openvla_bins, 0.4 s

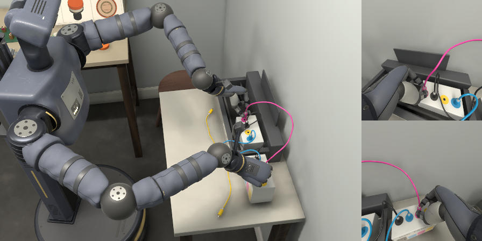R 264 160 1251, 29 20 94, 88 34 -34, 0, tips 15 37 124, 15 60 126, 7 45 65, -10 42 58, -21 41 53. L 235 -30 1418, 38 84 38, -75 52 -41, 1, tips 16 -36 124, 16 -58 126, 7 -45 65, -10 -42 58, -22 -41 52. Base. Camera 1190, -3 -65 -76

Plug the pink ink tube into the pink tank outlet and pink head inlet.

125 130 132 126 138 119 1 128 128 128 129 127 128 128 128 128 128 128 127 128 128 128 127 130 131 117 128 128 1 127 128 128 128 129 127 128 128 128 128 128 128 128 128 128 128 128 128
